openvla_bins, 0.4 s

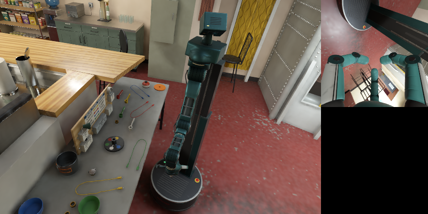R 115 380 1250, 38 24 89, 49 -87 3, 30, tips 0 -24 136, 20 12 136, -20 12 136. Base. Camera 1269, 8 -79 -61

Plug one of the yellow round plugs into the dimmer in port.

128 128 128 128 128 128 51 128 128 128 128 128 128 128 128 128 139 128 126
